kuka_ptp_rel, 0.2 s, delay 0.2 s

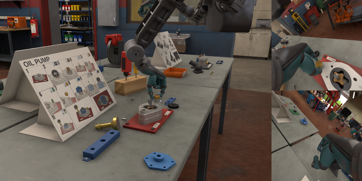R joints -1 72 28 126 72 -89 25, 441 -418 388, 1 -1 -100, 100 2 1, 13, tips 17 27 107, 17 67 108, 6 43 74, -10 41 66. L joints -62 132 8 90 -28 65 27, 369 426 84, -1 0 -100, 81 59 0, 18, tips 16 -23 124, 15 -70 125, 6 -43 69, -11 -42 60. Torso joints 429. Base. Camera 397 1468 417, 6 -96 -29, -100 -6 1

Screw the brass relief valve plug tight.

R: PTP_REL {A1 -0.03, A2 -0.04, A3 0.02, A4 0.05, A5 -0.02, A6 -0.02, A7 0.02}
L: PTP_REL {A1 7.68, A2 -6.17, A3 -6.58, A4 4.68, A5 5.42, A6 -10.04, A7 10.78}
L: GRIP(20.0)
L: SET_middle({middle_x 0.0, middle_y 0.3, middle_z 1.5})
L: SET_ring({ring_x 1.0, ring_y 0.3, ring_z 1.0})
